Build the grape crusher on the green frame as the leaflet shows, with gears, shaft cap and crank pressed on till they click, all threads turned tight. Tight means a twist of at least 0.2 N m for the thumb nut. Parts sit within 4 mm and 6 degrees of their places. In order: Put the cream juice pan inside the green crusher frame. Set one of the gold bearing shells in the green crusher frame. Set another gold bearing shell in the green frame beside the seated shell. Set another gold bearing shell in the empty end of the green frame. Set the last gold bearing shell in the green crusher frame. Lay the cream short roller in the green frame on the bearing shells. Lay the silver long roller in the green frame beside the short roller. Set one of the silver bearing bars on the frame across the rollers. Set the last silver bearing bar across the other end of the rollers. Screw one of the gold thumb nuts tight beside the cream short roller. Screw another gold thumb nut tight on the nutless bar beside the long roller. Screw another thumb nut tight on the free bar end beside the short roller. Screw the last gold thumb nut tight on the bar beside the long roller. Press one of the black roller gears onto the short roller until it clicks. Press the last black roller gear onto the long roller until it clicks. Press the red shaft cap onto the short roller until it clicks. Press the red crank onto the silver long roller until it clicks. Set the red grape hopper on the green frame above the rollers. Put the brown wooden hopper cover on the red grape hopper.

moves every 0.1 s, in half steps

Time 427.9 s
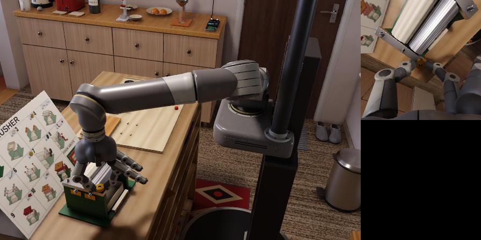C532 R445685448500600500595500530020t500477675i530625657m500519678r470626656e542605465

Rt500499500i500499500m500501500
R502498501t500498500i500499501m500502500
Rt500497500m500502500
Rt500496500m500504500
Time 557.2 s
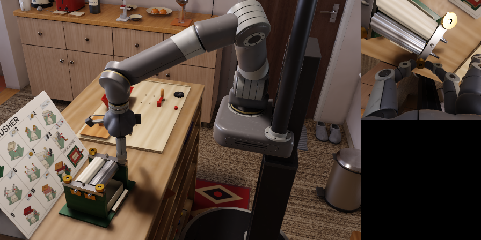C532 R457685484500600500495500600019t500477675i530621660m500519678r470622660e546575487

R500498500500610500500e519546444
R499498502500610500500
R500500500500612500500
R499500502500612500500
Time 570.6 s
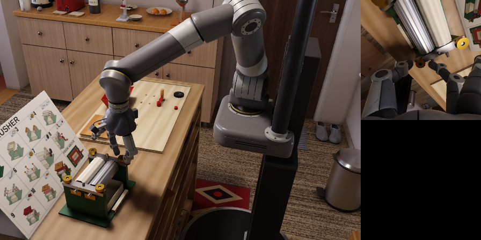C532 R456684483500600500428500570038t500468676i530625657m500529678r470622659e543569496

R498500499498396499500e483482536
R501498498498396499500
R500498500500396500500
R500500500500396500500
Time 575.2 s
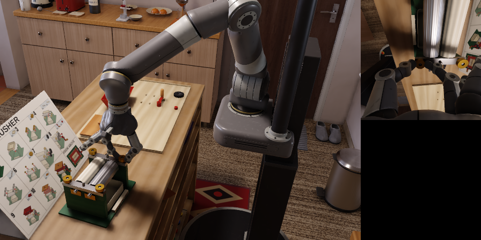C532 R456685483500600500412500547019t500477676i530626656m500519678r470620661e541567499

R500498500500606500500e519522456
R500498500500604500500
R499498497500606500500
R498498499500606500500
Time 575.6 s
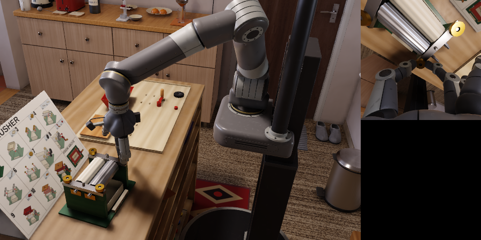C532 R457685483500600500474501597019t500477675i530626656m500519678r470620661e545573490

R500498500500606500500e520540447
R500498500500606500500
R500498500500606500500
R500498500501606498500
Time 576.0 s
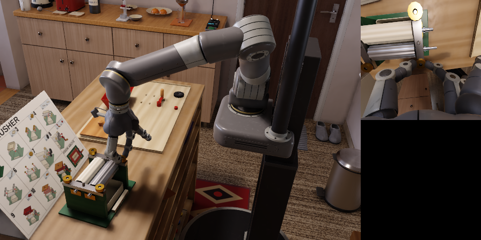C532 R457685483500600499553501585019t500478675i530626656m500520678r470620661e550582478

R500500500501606498500
R500500500500602500500
R500498500500588500500
R500498500500568500500
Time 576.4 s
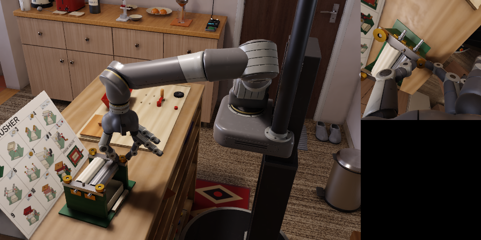C532 R457685483500600500597500524019t500478675i530626656m500520678r470620661e552594468

R500498500500536500500
R500498500500510500500
hold
hold
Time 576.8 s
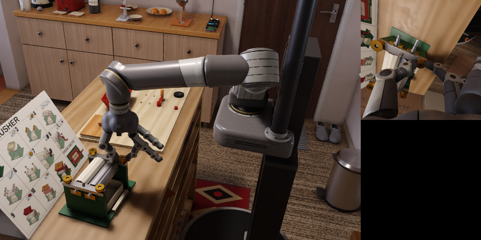C532 R457685483500600500600500508019t500478675i530626656m500520678r470620661e553597466

Rt500509497m500485495r500502498
Rt500501500m500499500r500501500
Rt500498500m500501500
Rt500497500m500502500
Rt500496499m500503499
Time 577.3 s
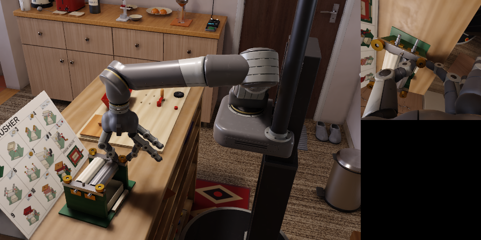C532 R457685483500600500600500508024t500475676i530626656m500523679r470620661e553597466

Rt500493500m500507499r500502499
Ri500499501r500503498
Rr500503497
Rr500502498
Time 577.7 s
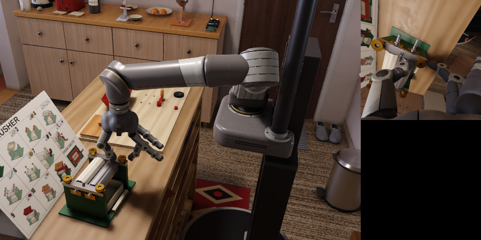C532 R457685483500600500600500508036t500470676i530625656m500529678r470621660e553597466

Rr500503498
Rt500498500
hold
R499498502500486500500
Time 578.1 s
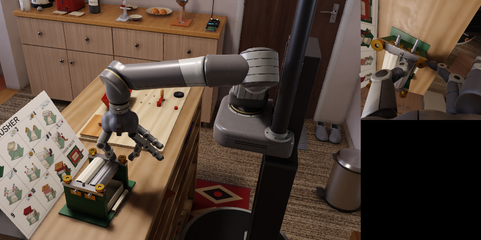C532 R457685483500600500600500510037t500469675i530625656m500529678r470624657e553597466

R500496500500460500500
R500496500500434500500
R501496503500412500500t500501500
R501496503500400500500
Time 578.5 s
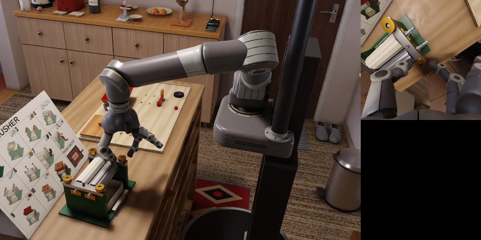C532 R457684483500600500579500562038t500468676i530625656m500529678r470625657e551588473

R500498500500398500500
R500498500500398500500e487456546
R500500500500396500500
R498504499500406500500
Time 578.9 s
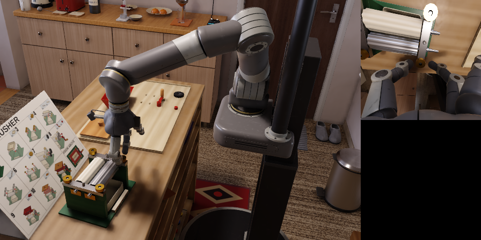C532 R457684483500600500511500599037t500469675i530625656m500529678r470625657e548577484

R498510499500424500500
R500510500500450500500
R502506501500480500500
hold
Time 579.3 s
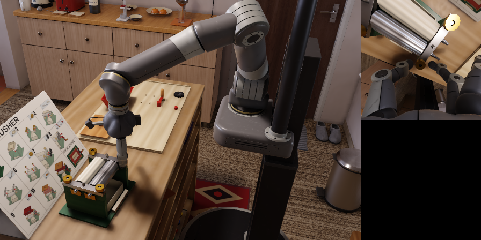C532 R457686484500600500480500598037t500469675i530625656m500529678r470625657e545574489

R500500500
hold
Rt500504500m500496500
hold
Rt500504500m500496500
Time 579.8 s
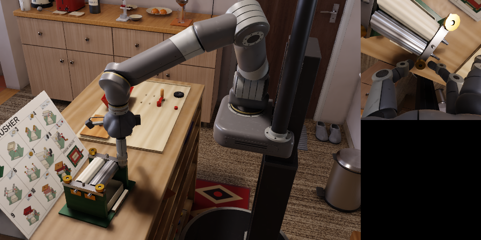C532 R456686483500600500480500598032t500471675i530625656m500527678r470625657e545574488

Rt500504500m500496500
Rt500504500m500496500
Rt500504500m500496500
Rt500504500m500496500
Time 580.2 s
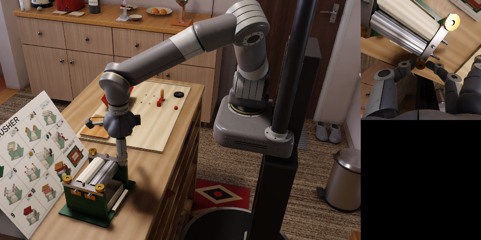C532 R456686483500600500481500598025t500475675i530625656m500523678r470625657e545574488

Rt500499500m500496500
Rt500504499i500499501m500493498r500499501
Rt500514495i500496504m500479491r500495505
Rt500524490i500492507m500467483r500493506
Rt500526489i500492507m500464481r500493506
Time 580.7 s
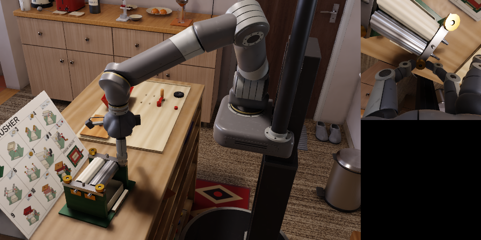C532 R456686483500600500481500598019t500477675i530622660m500519677r470621660e545574488

Ri500492506m500463481r500492506
Rt500525489i500491506r500492506
R500498500500504500500i500492505r500492506
R502498501500512500500i500492505r500492505
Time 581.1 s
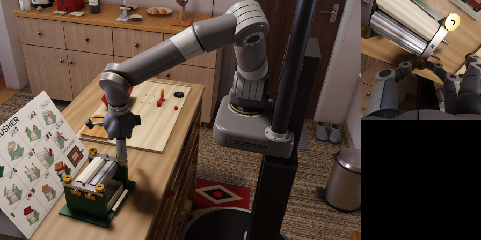C532 R456686483500600500482500598018t500478675i530610668m500519677r470612667e545574488

R502498501499522502500i500492505r500492505
R502498501500530500500i500492505r500493504
R502498501500534500500i500492504r500493504
R500498500500534500500
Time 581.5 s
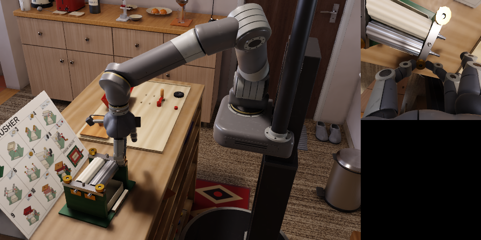C532 R457686483500600500503500600018t500478675i530601674m500519677r470603673e547576486

R500498500500528500500
R500498500500520500500i500496502r500497501
R500498500500512500500
R500498500498506499500r500497501
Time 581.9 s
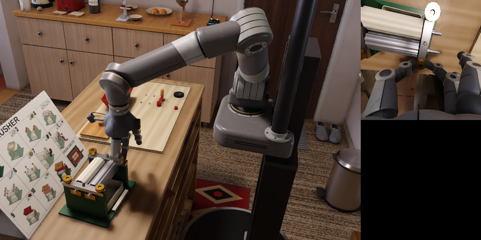C532 R457686483500600500519500598018t500478675i530596676m500519677r470598675e547577483

Rr500496501
hold
hold
hold
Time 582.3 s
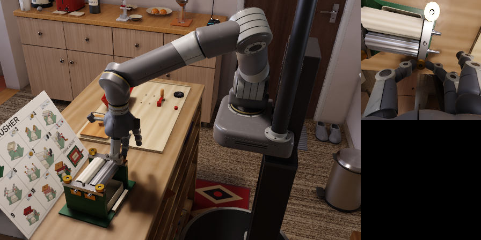C532 R457686483500600500519500598018t500478675i530595676m500519677r470594676e547577484

R502498501500510500500
R502498501500520500500e507512483
R500498500500524500500
R500498500500522500500
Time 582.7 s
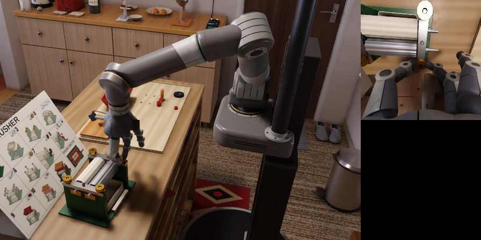C532 R457686483500600500532500595018t500478675i530595676m500519677r470594676e548579481

R500498500500514500500
hold
hold
R502498501499512502500
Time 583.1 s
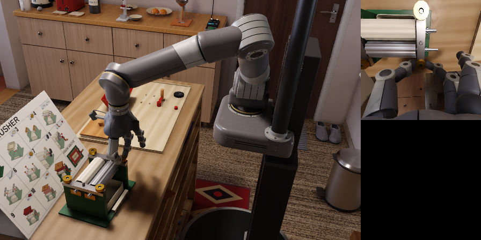C532 R457686483500600500536500593018t500478675i530595676m500519677r470594676e548580480

R502498501499520502500
R502500501500524500500
R500500500500524500500
hold
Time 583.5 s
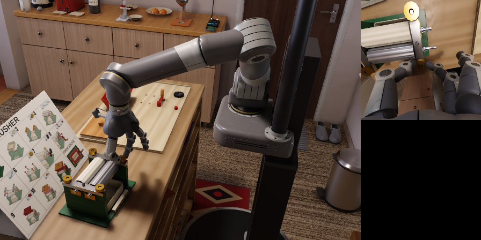C532 R457686483500600500549500587018t500478675i530595676m500519677r470594676e549582478

R500498500498506499500
hold
R500500500500502500500
Rt500519492m500471487
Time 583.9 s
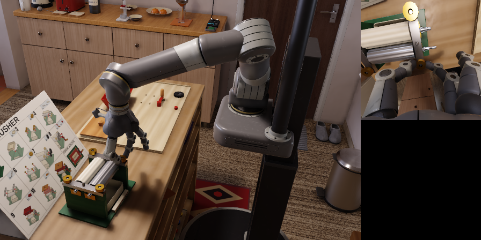C532 R457686483500600500551500586018t500478675i530595676m500520677r470594676e549582478

Rt500507498m500490497
Rt500499500m500501500
Rt500498500m500502500
Rt500497500m500502500
Rt500496500m500503500
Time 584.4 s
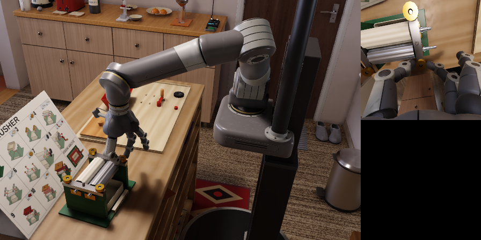C532 R457686483500600500551500586024t500475675i530595676m500523678r470594676e549582478

Rt500494500i500514492m500505500r500514493
Rt500496500i500520488r500517491
Ri500520487r500521488
Ri500515490r500515490
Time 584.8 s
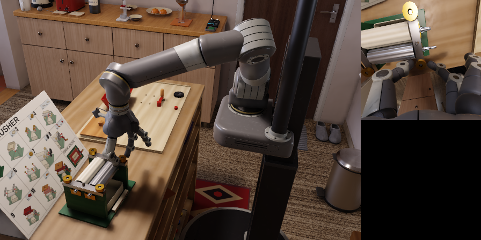C532 R457686483500600500551500586034t500470676i530612666m500527678r470611668e549582478

Ri500510492r500512491
R502498501i500507494r500508493
R502496501
R500492500i500503497r500503497
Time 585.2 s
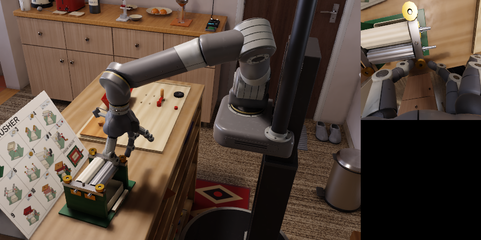C532 R457686483500600500551500586034t500470676i530619662m500528678r470623658e549582478

R500488500i500503497
R499484502i500503497
R499482502i500503497
R500488500i500503497
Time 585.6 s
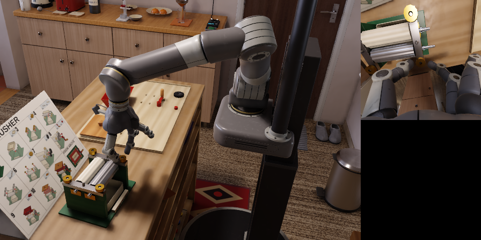C532 R457682484500600500552500586034t500470676i530617664m500528678r470624657e550581479

hold
Ri500505496
Ri500506495
R500498500i500505496
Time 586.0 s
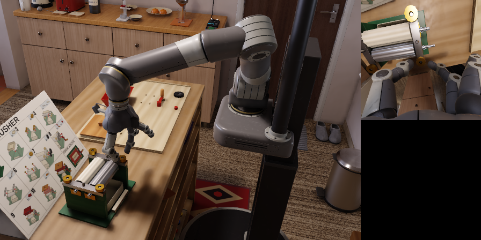C532 R457682483500600500552500586034t500470676i530618663m500528678r470624657e550581479

R500494500i500505496
R500490500i500505496
R502492501i500505496
hold
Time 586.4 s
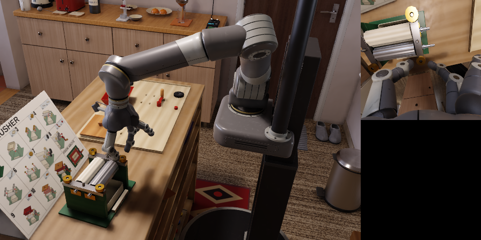C532 R457680483500600500552500586034t500470676i530623659m500528678r470624657e551580480

hold
Ri500502498
Rt500499500m500501500
Rt500490504m500509503
Rt500470507m500529506
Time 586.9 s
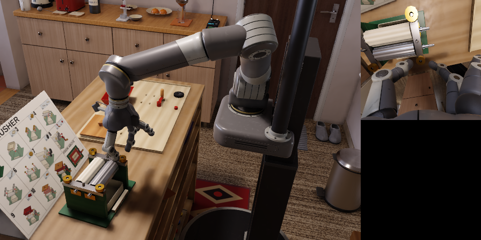C532 R457681483500600500552500586045t500465678i530623659m500533680r470624657e551580480

Rt500451504m500549503
Rt500449497m500551497
Rt500463494m500535494
Rt500478493
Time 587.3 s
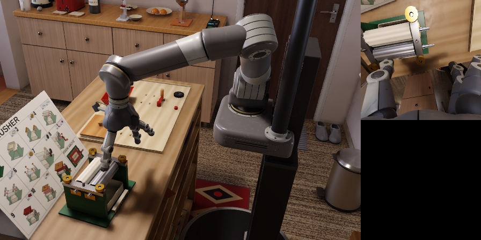C532 R457681483500600500551500586151t500413678i530623659m500588679r470624657e551580480

hold
Rt500496498
R500498504t500503500i500502498m500496500
R506488525500504500500t500512500m500488500
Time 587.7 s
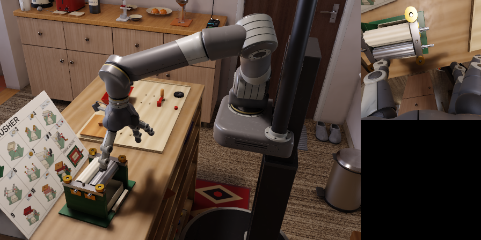C532 R457680484500600500551500586152t500409676i530623659m500589678r470624657e550580480

R514478548500506500500
R523470572500510500500t500510499m500490499
R527468588500512500500t500507499m500490499
R529470596501514498500t500507500m500489500
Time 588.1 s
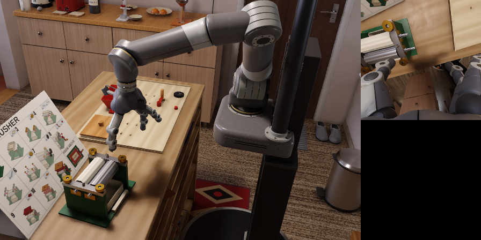C532 R461674498499600500557501582128t500422676i530622659m500574678r470624657e554573486

R530474599501516498500t500506500m500488500
R531478597501518498500t500507500m500488500
R531480597501518498500t500507500m500488500
R530482599501518498500t500508500m500488500
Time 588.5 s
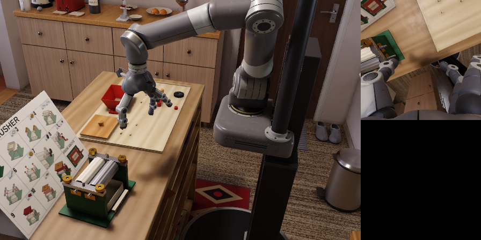C532 R468669523500600499569501572103t500431676i530622659m500557678r470624657e556567494

R529486601501518498500t500508500m500488500
R529488601501520498500t500509500m500488496
R529490601501520498500t500509500m500488490
R530492599501520498500t500510499m500494493
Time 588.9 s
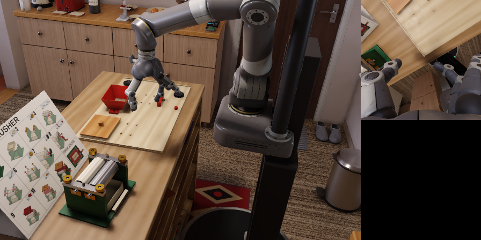C532 R474666546501600499579500561078t500440676i530622659m500541671r470624657e555563500

R531494600503522499500t500510499m500496493e481490524
R530496599503522499500t500510500e478490529
R530500599501522498500t500511493e472492532
R529502601501522498500t500511490e468492534
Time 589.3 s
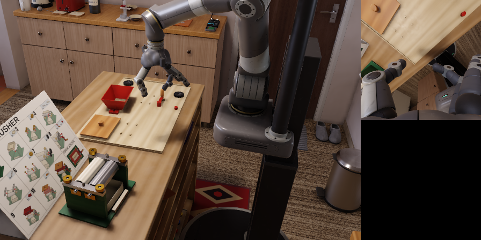C532 R481666568501600498588500547063t500453673i530622659m500539667r470624657e550560507

R529502601503522499500t500506501i500501499m500492498r500499502e467490541
R530506599503522499500t500499500i500503498m500501500r500501500e466490545
R531508597503522499500t500503496m500499500e466492550
R528510593503520499500t500509496i500500499m500492498r500496503e468492553
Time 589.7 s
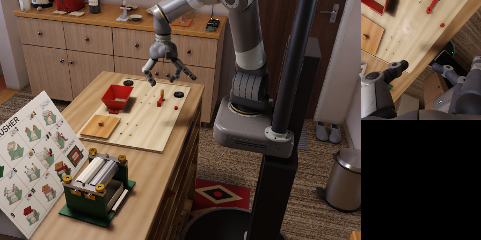C532 R487667590501600499595499531055t500458669i530623658m500537666r470625657e542558518

R527512588501518498500t500501496i500502498m500502500r500499500e477490563
R524514581501518498500m500504501e476494560
R523516579503518499500t500497497i500502499
R521516575503516499500t500499498e446516528
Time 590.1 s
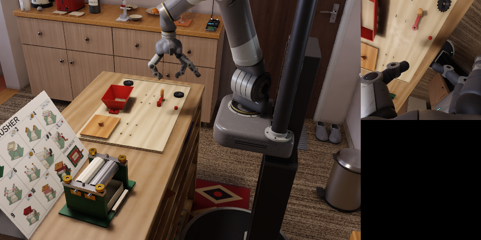C532 R492671608502600499598498518055t500460665i530626656m500538667r470624657e536557532

R522520576503516499500r500501500e420532518
R523526579502516501500e405544518
R524532581502518501500e404550532
R525536584503518499500e422544554
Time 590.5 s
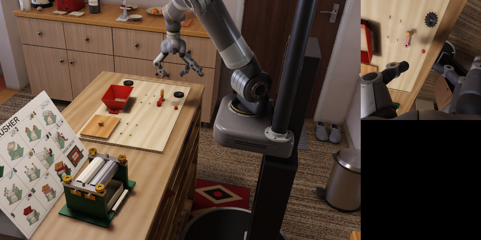C532 R497677626502600499600498505056t500459665i530625657m500539667r470625657e516566538

R526544585503518499500e440538569
R527552584502518501500e450540577
R524562577502516501500
R519572570503516499500
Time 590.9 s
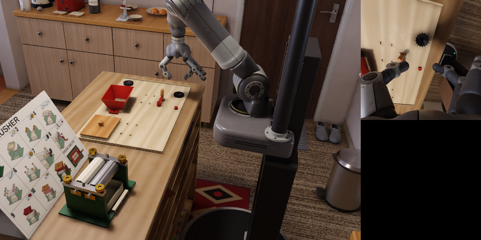C532 R502690644503600498600497492056t500459665i530625657m500539667r470625657e503575555

R516580556503514499500
R512588542502514501500
R508578526503512502500
R503560511504508500500
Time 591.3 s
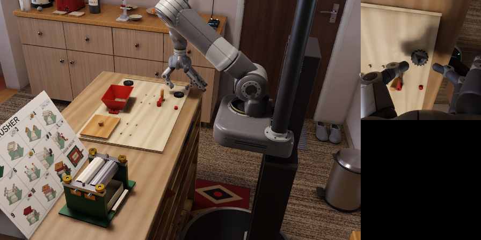C532 R505708653503600498598497482056t500459665i530625657m500539667r470625657e494588569

R499534502
R498512499
hold
hold
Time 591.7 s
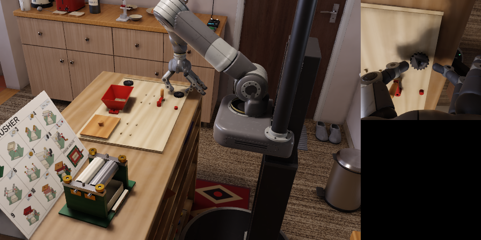C532 R505711653503600499598497481056t500459665i530625657m500539667r470625657e493590570

hold
hold
R498512499
R498524499
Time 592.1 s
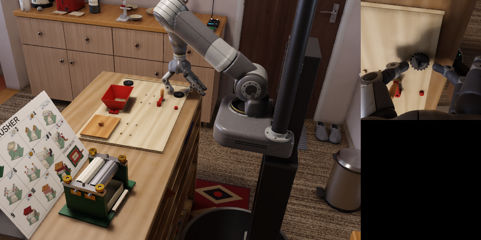C532 R505712653503600499598497481056t500459665i530625657m500539667r470625657e492591570

R497526501
R499520502
R502512501
Rt500499500
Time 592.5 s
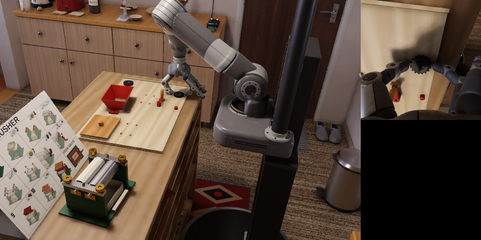C532 R504716653502600500598498481056t500459664i530625657m500539667r470625657e491593572

R501504498
hold
R501504498t500502498m500496494
R503506499t500505494m500495493
R503508499
